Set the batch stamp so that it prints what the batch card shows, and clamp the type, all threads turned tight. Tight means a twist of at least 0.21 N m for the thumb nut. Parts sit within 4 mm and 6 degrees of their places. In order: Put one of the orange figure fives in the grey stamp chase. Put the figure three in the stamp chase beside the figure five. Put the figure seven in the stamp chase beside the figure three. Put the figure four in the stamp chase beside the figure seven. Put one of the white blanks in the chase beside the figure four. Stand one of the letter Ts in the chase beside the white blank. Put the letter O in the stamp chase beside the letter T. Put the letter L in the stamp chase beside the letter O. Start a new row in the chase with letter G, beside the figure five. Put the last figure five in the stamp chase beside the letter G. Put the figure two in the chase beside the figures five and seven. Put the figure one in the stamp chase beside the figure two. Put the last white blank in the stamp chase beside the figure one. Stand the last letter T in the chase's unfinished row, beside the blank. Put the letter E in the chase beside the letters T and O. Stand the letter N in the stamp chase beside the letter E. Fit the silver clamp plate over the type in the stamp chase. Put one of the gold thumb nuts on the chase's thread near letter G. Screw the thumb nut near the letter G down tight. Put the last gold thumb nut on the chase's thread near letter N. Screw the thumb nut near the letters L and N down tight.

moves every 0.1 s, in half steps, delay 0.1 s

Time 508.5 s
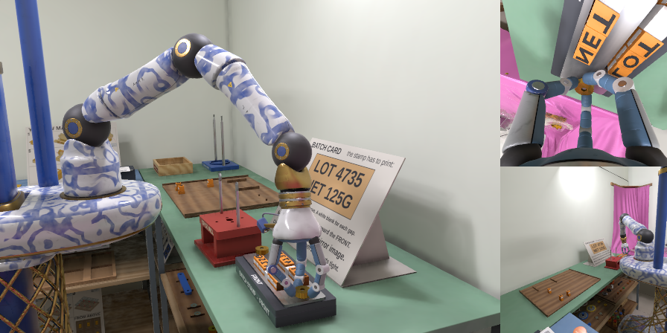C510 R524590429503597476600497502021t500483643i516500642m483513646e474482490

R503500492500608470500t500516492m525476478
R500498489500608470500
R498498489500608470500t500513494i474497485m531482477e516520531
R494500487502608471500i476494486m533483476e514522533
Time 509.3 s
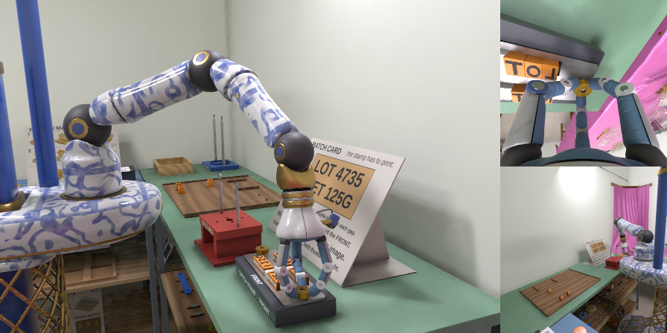C510 R526589429504597475502475403021t500484642i512510645m478508646e480489501

R489502494502608471500
R491504497504608472500
R492504499503608474500
R494504500503608474500t499516492i476493485m531486479
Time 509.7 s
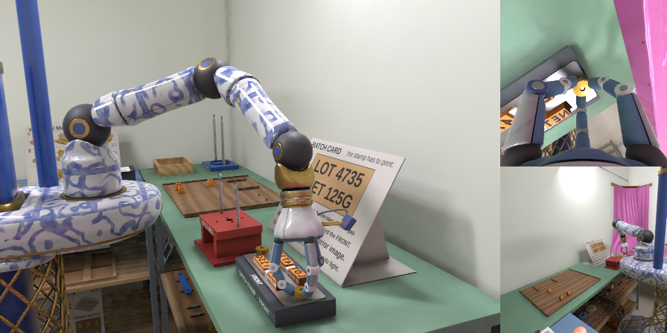C510 R525589428505597475427486433022t500481644i512509644m479507644e482494505

R496508501503600474500t499518491i482494490m533485477
R497508501504562482500t499518490m531487479
R500508500502524494500
R500510500
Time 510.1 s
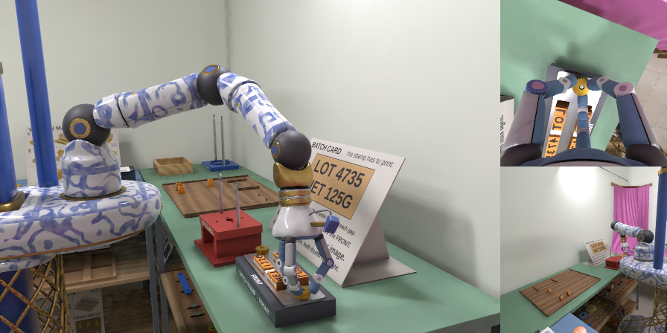C510 R524588428504597474400503493020t500480645i510508643m482509644e483497508

hold
Rt499513494i485495492m522486485
R500510500498498499500t500504498i495498497m508495496e503510510
R500510500494498498500t500499500i501500500m499500500e503508516
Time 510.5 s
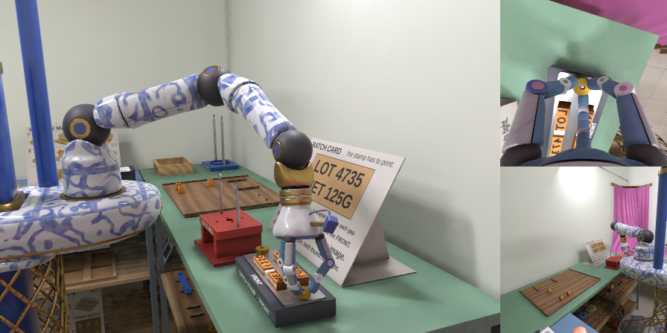C510 R525588428504596474400503496019t500481644i511509644m482510644e483498508

R498510499492500497500t500498500i501500500m499500500
R498512499492500499500t500498500i502501500m498500500
R498512499492500499500t500497500i502501500m497501499
R500514500489492500500t500494501i507504501m493503500
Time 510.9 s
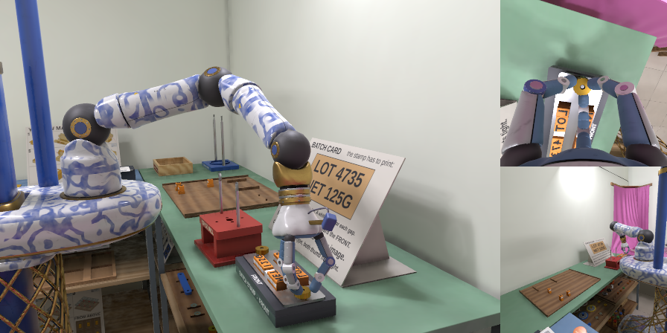C510 R525588428505595470400503495022t500479644i512509644m481511645e483498511

R500514500490458511500t500493502i511505502m490505501
R497514501490422526500t500494501i511505502m489507501
R494514498492406533500t500496501i509503502m488510502
R494512498492400533500m487512503
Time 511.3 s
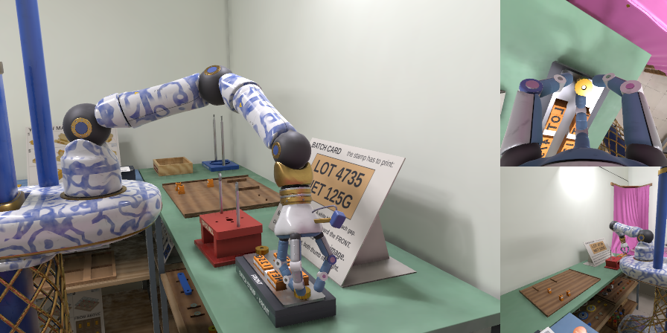C510 R525589428505594467409490459037t500471646i522514645m477510644e483496511

R497506501494400534500t500498501m489509503
R497510503493400536500t500497501m493507502e495482485
R497510501493402536500t500494502m501501500
R495510502495402538500t500492503m507496499
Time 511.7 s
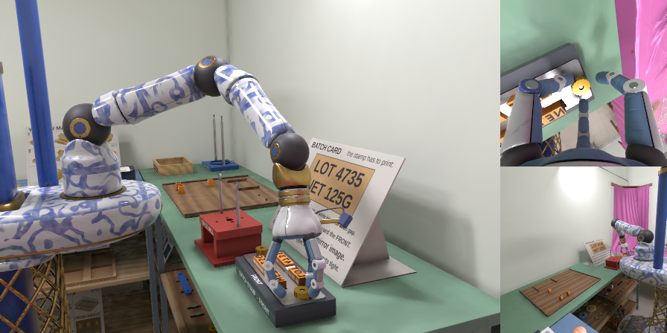C510 R525588428506594466455472415048t500475644i526515646m466521647e481491508

R496510501495400538500t500490504m507494499
R496510501495400538500t500489505m505496500
R496512501495400538500t500487505
R498512499495402537500t500486505
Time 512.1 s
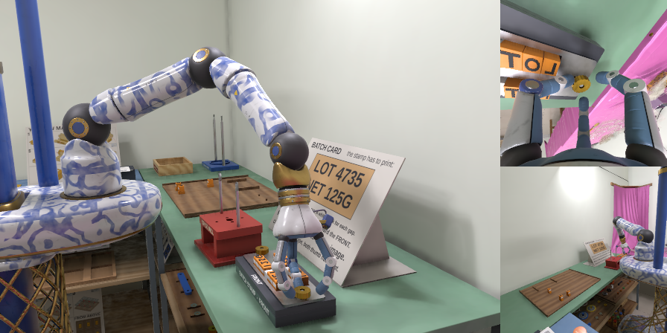C510 R525588428506594466538466414042t500476644i526515646m472516647e478485502

R496512499495402537500t500484505
R496512499493402536500t500483505
R496512499493402536500t500483504
R498512499495400537500t500483504
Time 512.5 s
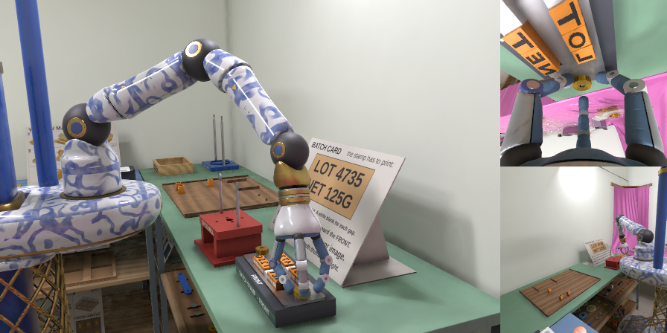C510 R525588428506594466587479456043t500473646i526515646m473516647e476482498

R496512499495400537500e492494476
R496510499493402536500t500501500i501497501m503498500
R498508499493402536500t500517498i499494502m508496500
R497508501494408534500t500520497i497492502m511494500
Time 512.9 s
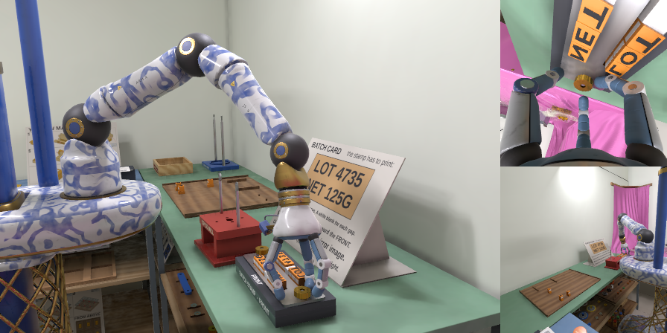C510 R525589427506594466594506534046t500461649i516516644m474515647e473480491

R495508502496440522500t500518498i509497502m511494500
R491508501498474510500t500515499m511493500
Rt500506497i502489499m505497497
R492508504497504501500t500514491i490481492m514491489
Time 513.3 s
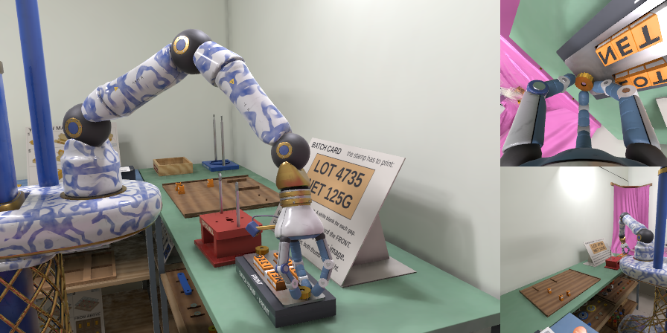C510 R525589427506594467575517563024t500478648i510518644m485509647e472479488

R494508504500540487500t500522486i479475483m523486481
R494508500503578474500t500525485i479475481m525486480
R493504502503596467500t500526486i480476483m525486482
R494504504504600465500i485476486m523485483
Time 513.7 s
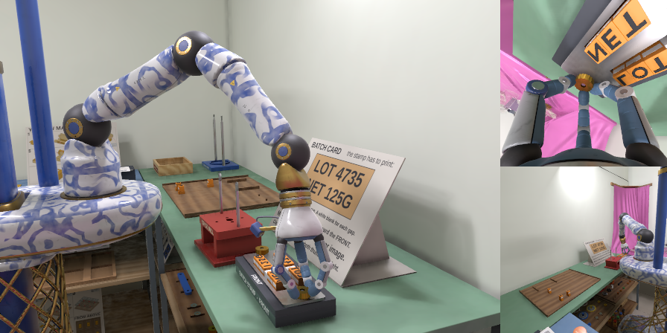C510 R525589427506594467592508538019t500479646i504516642m488508644e473480491

R495504507505602463500t500523488i485475485m522483483
R497508508507602464500t500524488i489476487m516487488
R500508511507600464500t500523488i495480491
R505510508507600462500t500520489i491486490m520494487
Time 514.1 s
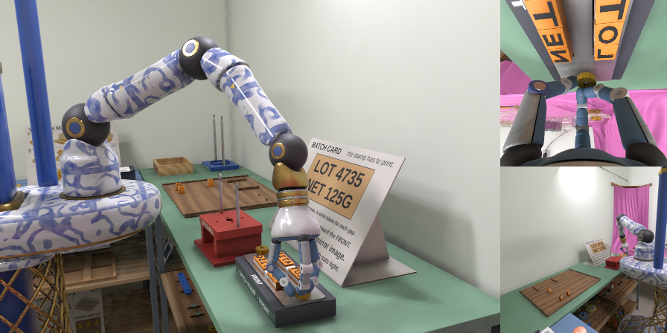C510 R523589426505594466587479455005t500485644i497505638m490498641e477483498

R513506505505602462500t500519490i490489492m520499489
R513506505505602462500t500518490i490489492
R515506505505602462500
R516506502505594463500i490489491e513530528
